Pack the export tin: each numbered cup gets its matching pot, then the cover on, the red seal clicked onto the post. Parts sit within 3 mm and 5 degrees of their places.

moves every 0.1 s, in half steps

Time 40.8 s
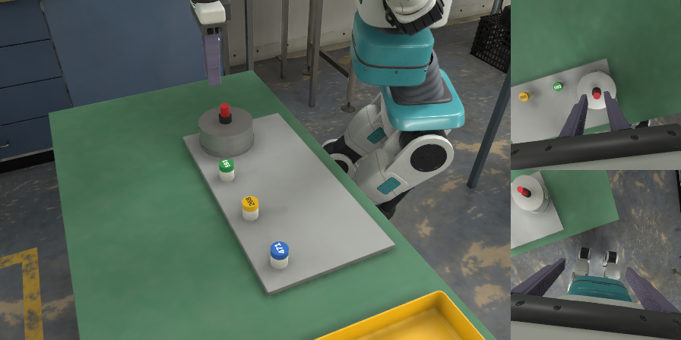C540 R533589547500600500509500600128e547533620 L476622475500600500475500597035e545548444

hold
hold
hold
hold
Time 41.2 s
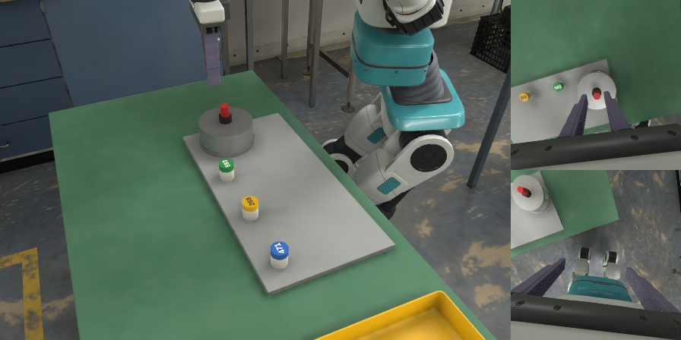C540 R533589547500600500509500600128e547533620 L476622475500600500475500597035e544548444

hold
hold
hold
hold
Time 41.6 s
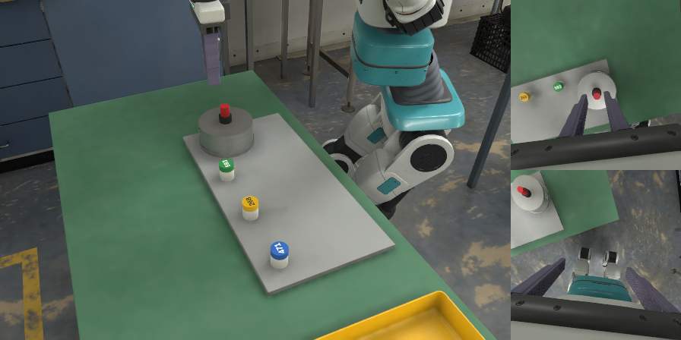C540 R533589547500600500509500600128e547533620 L476622475500600500475500597035e545548444

done
